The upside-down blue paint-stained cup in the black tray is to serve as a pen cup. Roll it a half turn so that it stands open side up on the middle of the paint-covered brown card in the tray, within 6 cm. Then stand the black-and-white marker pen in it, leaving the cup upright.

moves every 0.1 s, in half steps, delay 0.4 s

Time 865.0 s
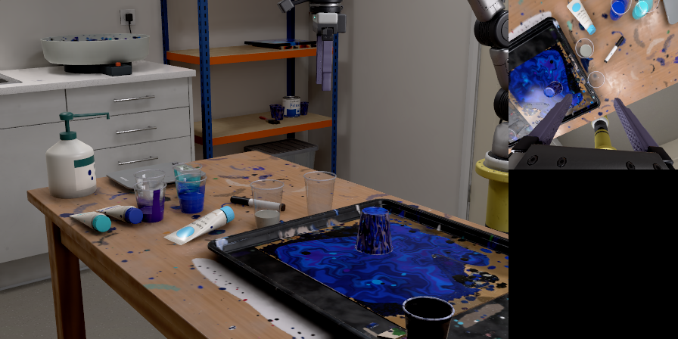C515 R535547589499600501498499600080e607483608

hold
R500508490498502499500
R500520476498504496500
R501538455493512488500
R504552437486522478500
R506562430483530472500
R510566425482534469500
R515570428485534466500
R518572430486532464500
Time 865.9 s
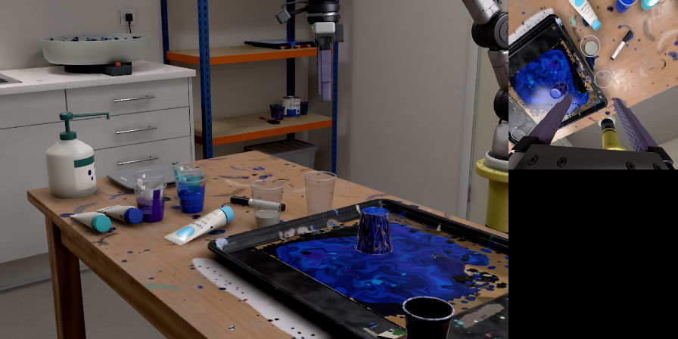C515 R536553582505600497505503600080e603485606

R522574435487532462500
R526574440488532461500
R531574446491528463500
R534574453493524464500
R529564464496518473500
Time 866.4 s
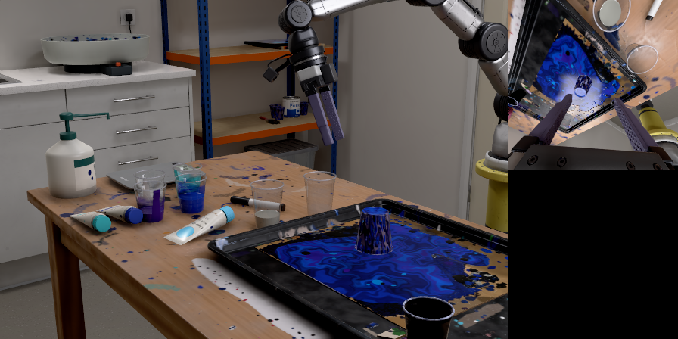C515 R540572562532592477537510592080e588498600

R522548478498508489500
R513528487499502497500
hold
R500502500
R499500502499500502500
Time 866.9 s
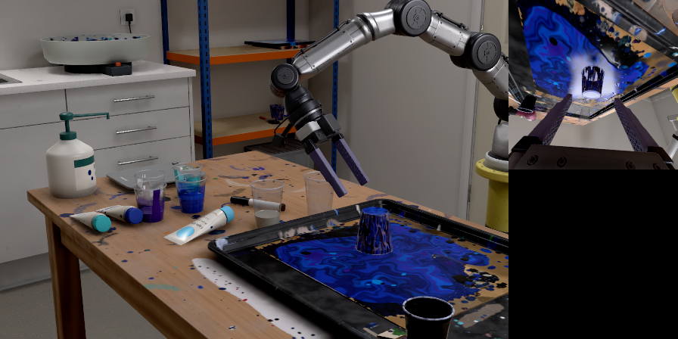C515 R548591550552577463559500581080e578513596

hold
hold
R505508496
R512520489
R521532483
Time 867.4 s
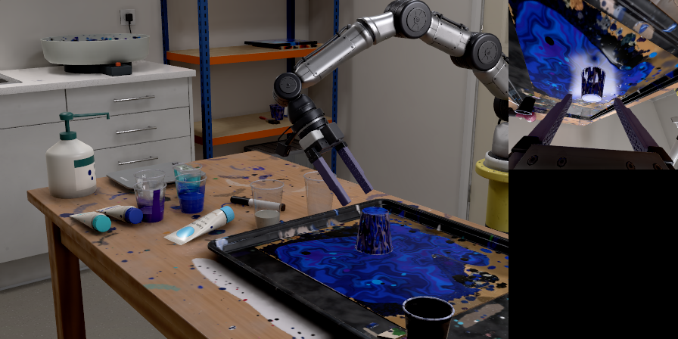C515 R549594549552577462559500581080e578514595

R527544477500500500497
R527546477
R525538481500500500497
R520528485
R515522488500500500497
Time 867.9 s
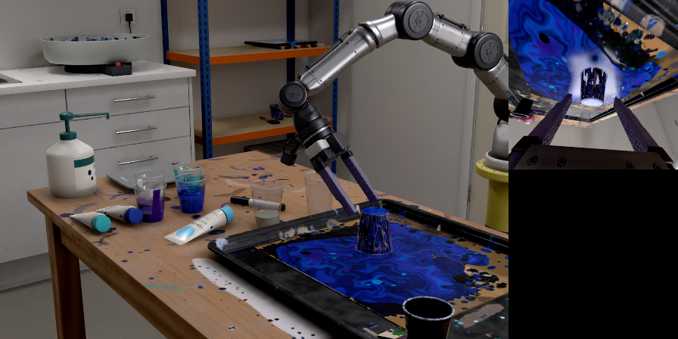C515 R552599546552577462559500581079e578514593

R507514493
hold
hold
R499500502500500500497
hold
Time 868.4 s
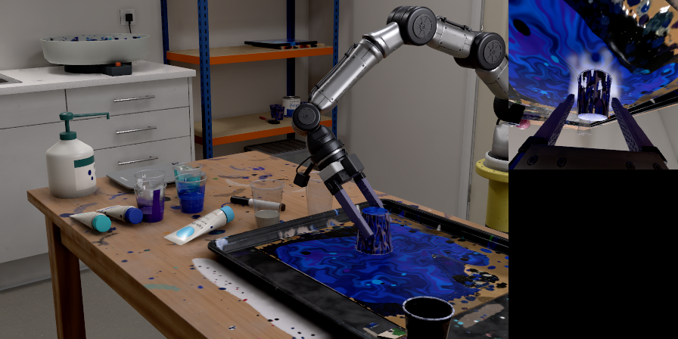C515 R558608542552576462559500581071e579517589

R500500500500500500497
hold
R500500500500500500497
hold
R500500500500500500497
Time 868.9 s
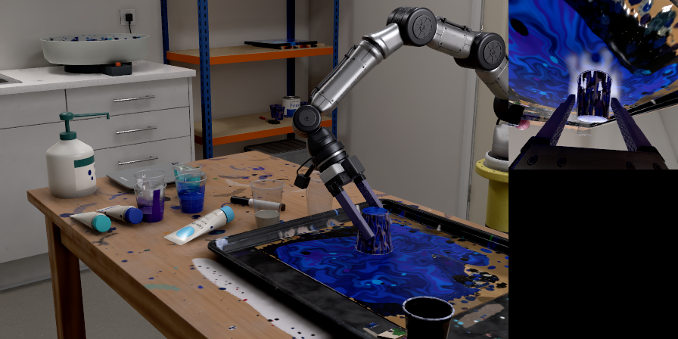C515 R558608542552576462559500581065e579517589

hold
R500500500500500500497
hold
R500500500500500500497
hold
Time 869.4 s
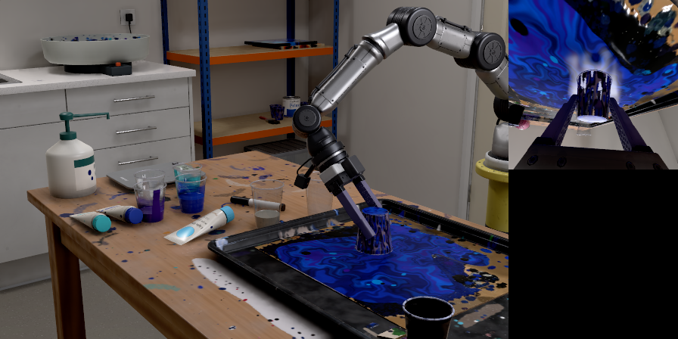C515 R558608542552576462559500581059e579517589

R500500500500500500497
hold
R500500500500500500497
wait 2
R500490500504502508497
R499480497512504515500
R501480496519506525500
R501488496527508535500
R499492494534510540500
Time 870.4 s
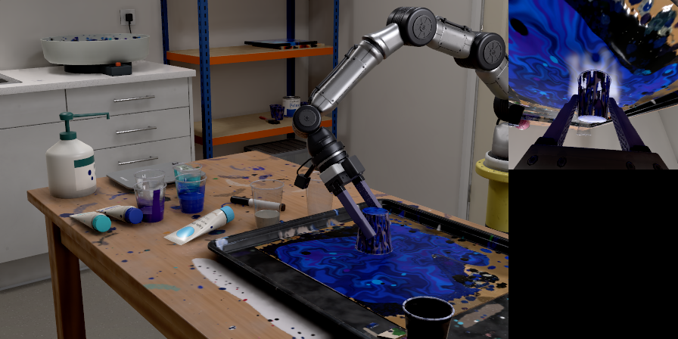C515 R558608542552576462559500581056e579517589

R500494493535510541500
R502496489535510541500
R502500489536510539500
R502504489538510537500
R503504488538510537500
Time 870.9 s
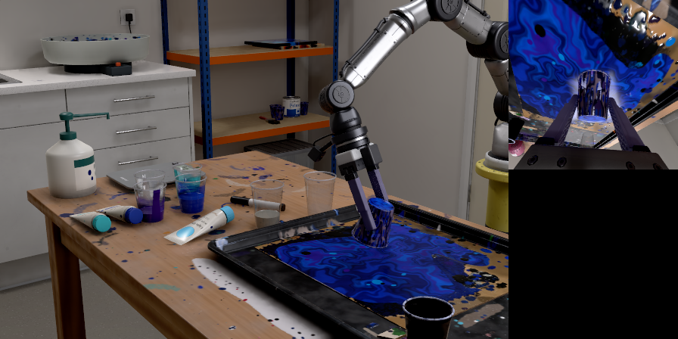C515 R558604540527593477564500577056e592504585

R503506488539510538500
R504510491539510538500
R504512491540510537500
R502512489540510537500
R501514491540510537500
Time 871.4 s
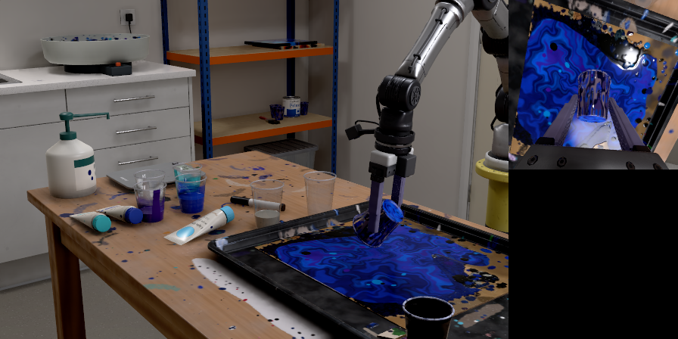C515 R559604537490599511571499571056e606500574

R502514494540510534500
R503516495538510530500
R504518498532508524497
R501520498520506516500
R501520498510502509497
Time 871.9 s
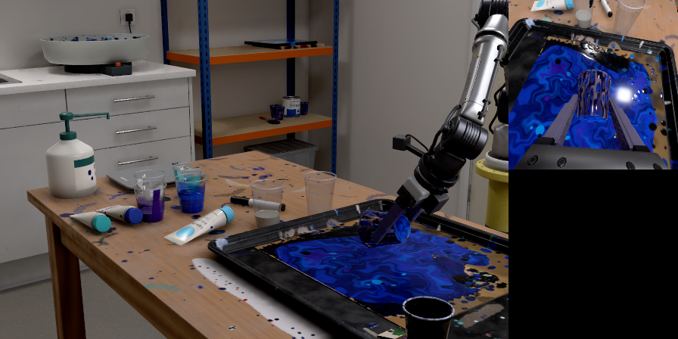C515 R560608534461578548577500564056e613514555

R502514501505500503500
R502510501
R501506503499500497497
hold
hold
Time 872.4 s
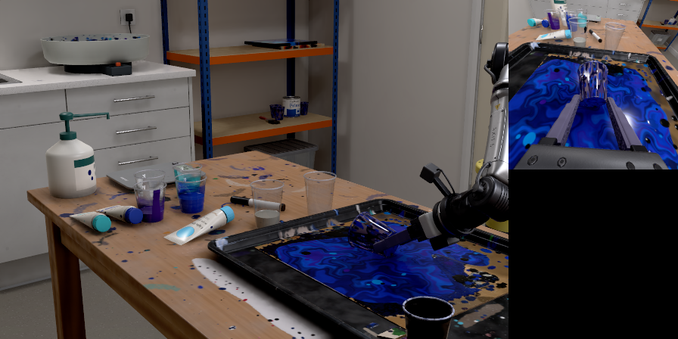C515 R560612533450555567581501559051e615532543

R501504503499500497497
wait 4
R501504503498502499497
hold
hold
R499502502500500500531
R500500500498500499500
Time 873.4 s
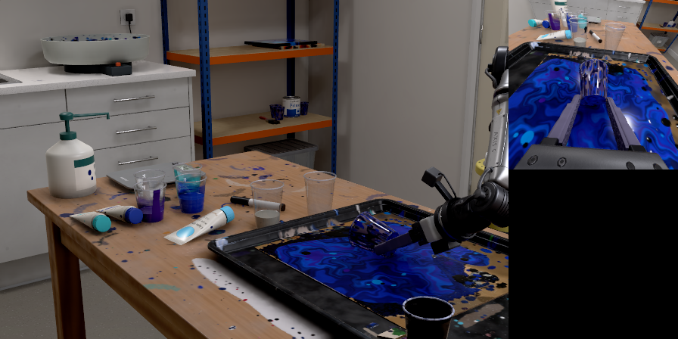C515 R560613533450554568581500559049e615533543

R501498498492500494500
R500500500485500490500
R499504502476498482500
R499504502468498476500
R497504501461498471500
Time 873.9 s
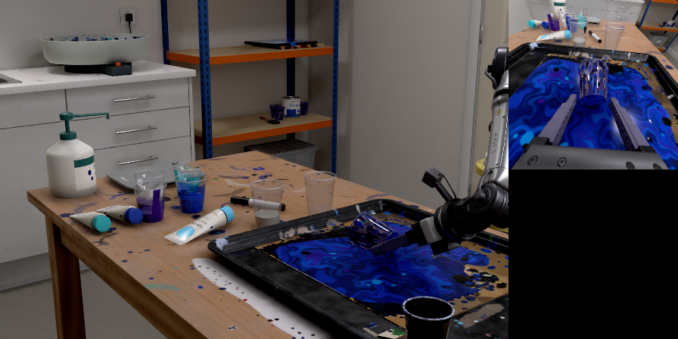C515 R560613533450554568581501558071e615533543

R497504505460498470500
R494504508460498470500
R494504508461498469500
R494504508461498469500
R492502509461498469500
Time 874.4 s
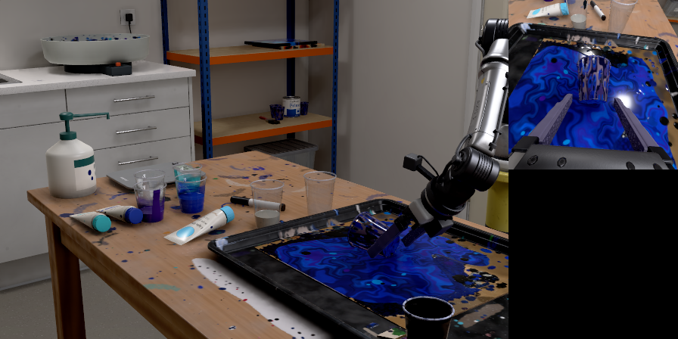C515 R560613534462577551581501559080e612520552

R492500509461496469500
R494500508460496470500
R496500507461498471500
R497498505462498470500
R499498502462498470500
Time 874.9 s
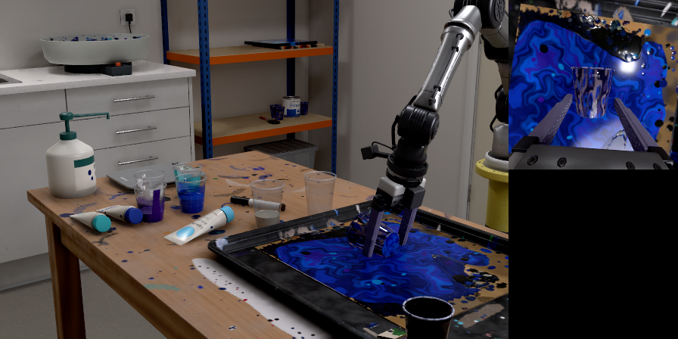C515 R558614536487598517580500560080e604507568

R500498500466498472500
R501498498473496479500
R501498498483498486500
R501498498493500493500
R501500498497500498500
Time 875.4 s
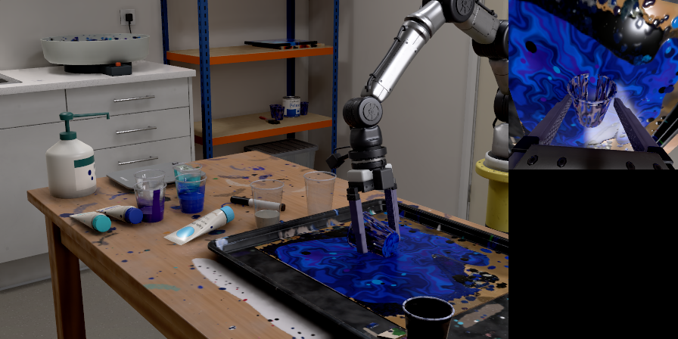C515 R557614538515597480579500562080e593506582

R500500500
hold
hold
R497500498502498501500
R496500495502498501497
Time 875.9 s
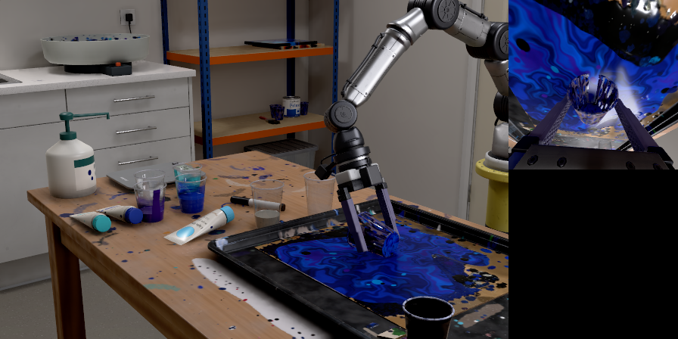C515 R557614537527590467578500563080e589509585

R498502496
R498502499500500500497
R500500500
R500498500500500500497
hold
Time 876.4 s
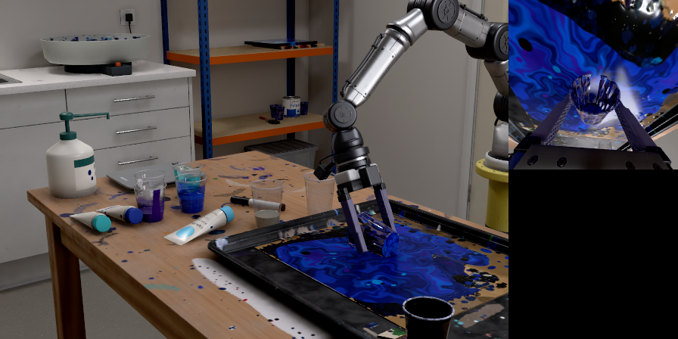C515 R557614537526591467577500563077e588509585

R500500500500500500497
hold
R500500500500500500497
hold
R500500500500500500497
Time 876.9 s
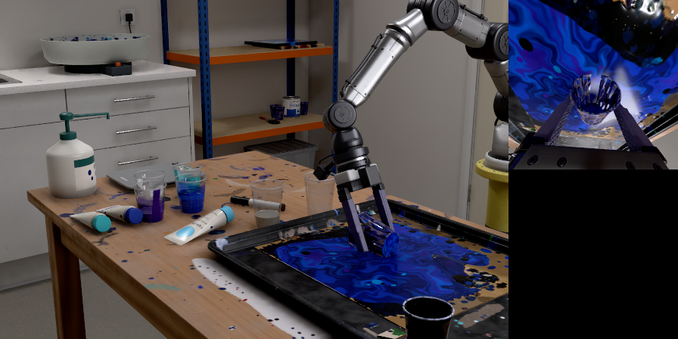C515 R556614537526591467577500563068e588510585

hold
R500500500500500500497
hold
R500500500500500500497
hold
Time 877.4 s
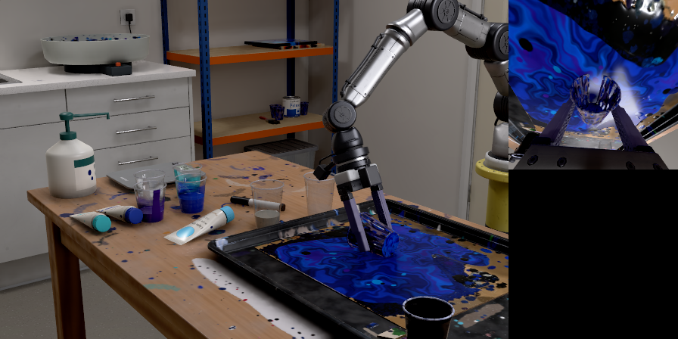C515 R556614537526591467577500563062e588510585

R500500500500500500497
hold
R500500500500500500497
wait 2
R500490500507500504497
R500480500515502510500
R503478499525504520500
R503482499534504525500
R502482497538504530497
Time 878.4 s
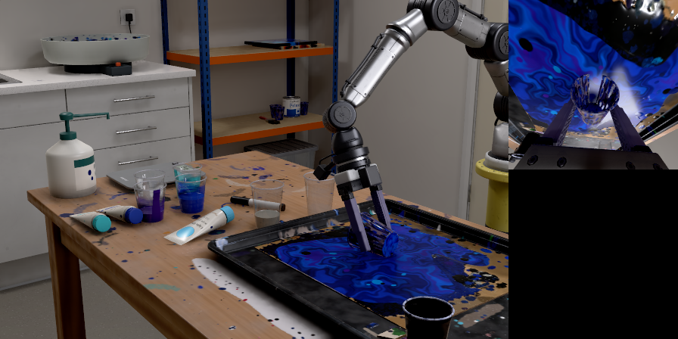C515 R556614537526591467577500563058e588510585

R505486496541504532500
R506488494544506532500
R504490493544506532500
R506494494542506531500
R506496494543506529500
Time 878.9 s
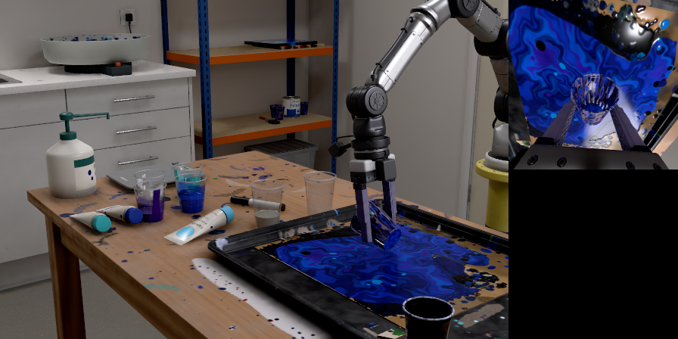C515 R557609537507599491579499561057e598503579

R506500494545506530500
R506502494544506532500
R506506494543506529500
R505510496543506526500
R506512499539504524500
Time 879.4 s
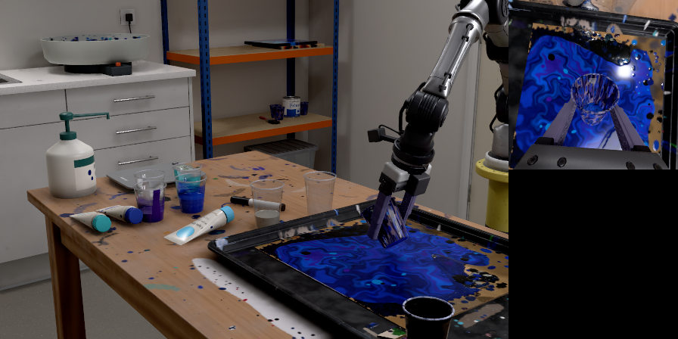C515 R559606535479592532582499557057e608507563

R506512499534504521500
R503516499523502513500
R500518500512500508500
R500512500
hold
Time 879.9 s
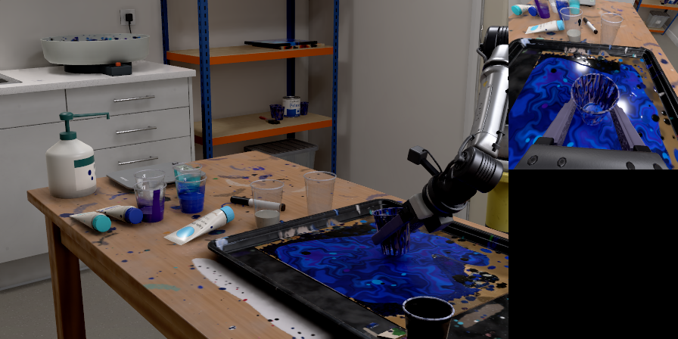C515 R561608533460564566585500552057e613527546

hold
R500502500501500498524
hold
hold
hold
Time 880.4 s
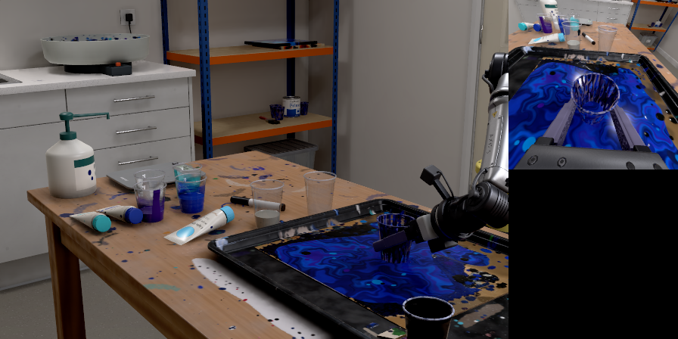C515 R561611533456553573586500552057e614536542

hold
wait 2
R507484490
R513464480
R512438479498498499500
R506416487496496495500
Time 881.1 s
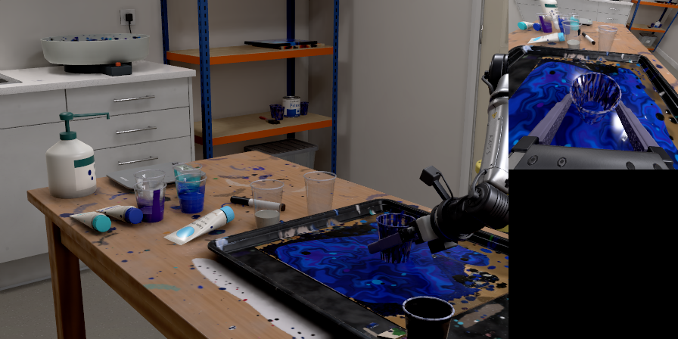C515 R561611533456553573586499552080e614536542

R489408512491494489500
R471414539487492484500
R460428560485490480500
R454444572485488480500
R448456581483486482500
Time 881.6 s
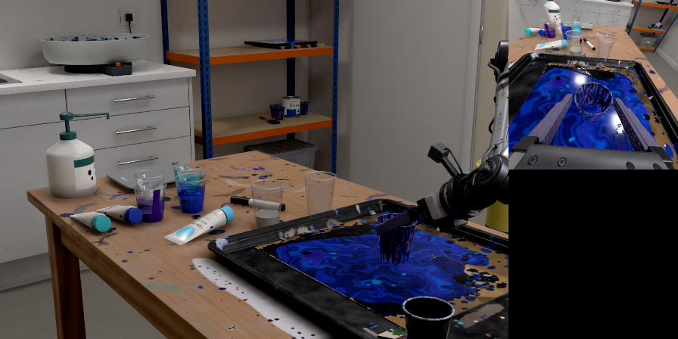C515 R563598530456554571585499553080e616529543

R446466584483486482494
R445476586483486482500
R442484586485486483489
R441490588484486484500
R442498589484484484489
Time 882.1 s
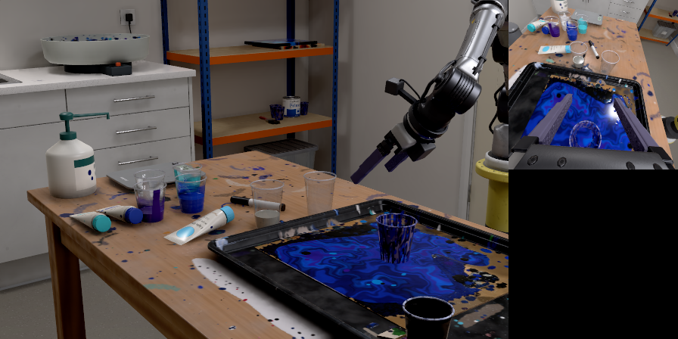C515 R552580546460571558578493562080e613502564

R443508587484484484500
R442516586483484486493
R442524586483484486500
R444534583483482486500
R446548577482482488500
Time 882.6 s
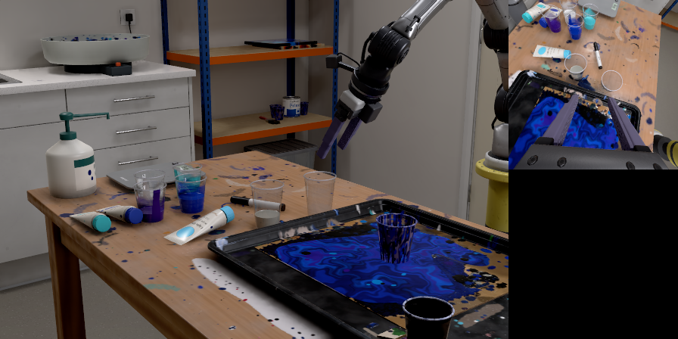C515 R536576570466585540567491574052e608490586

R450560570483484489500
R458572556488488492500
R468576541493492496500
R480564525
R489546512
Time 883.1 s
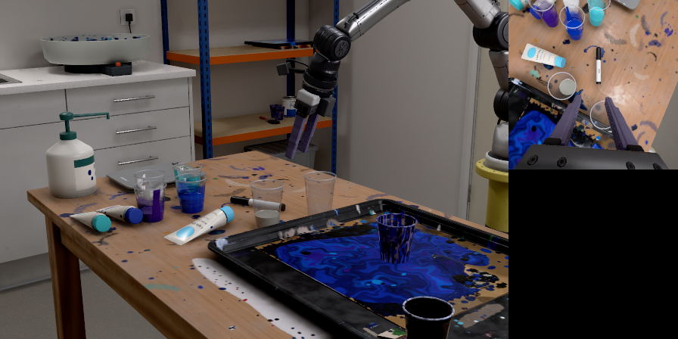C515 R520584594474595520554497584045e598491602

R496524502
hold
R500500500
hold
R499502502
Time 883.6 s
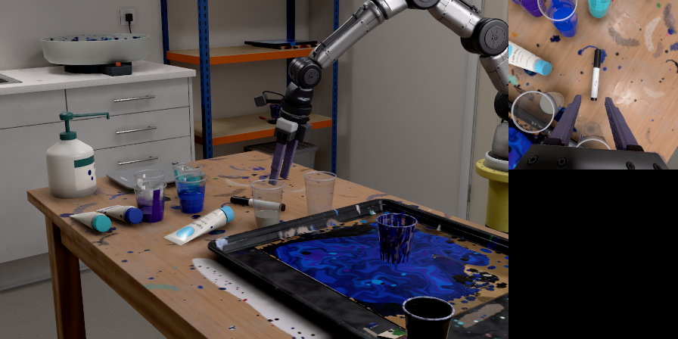C515 R512602604478597512548500588045e586501608

R497518505
R491538510500498500495
R488552511
R486554510499500502492
R488544507499500502500
R492530504
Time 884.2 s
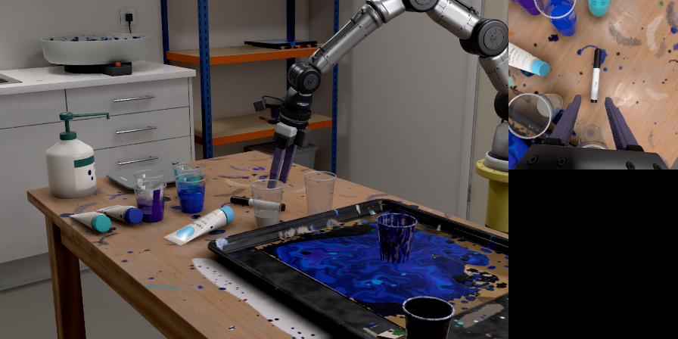C515 R512604604477597513548500588045e585502608

R496516502
hold
hold
R500500500500500500466
hold
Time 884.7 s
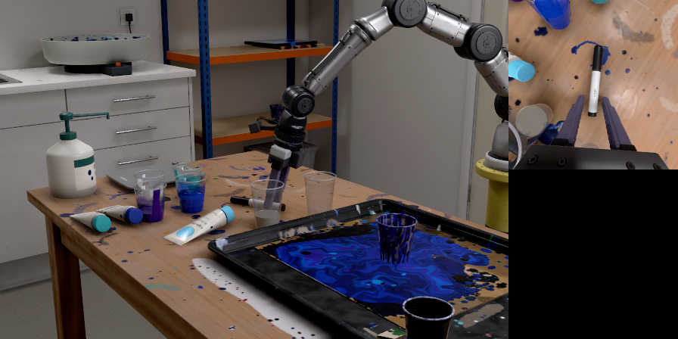C515 R509617606477597512547500588034e579510608

hold
hold
hold
hold
R501478498
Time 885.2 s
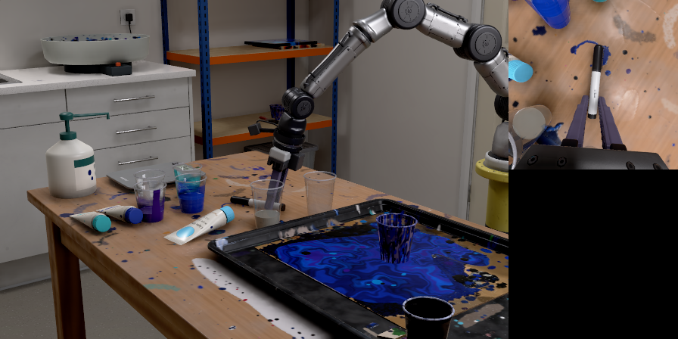C515 R509617607477597512547501588016e579510608

R502452497
R506422492497500498500
R510402485491502496500
R519392472480504494500
R530394460470506492500
R541400446462508489500
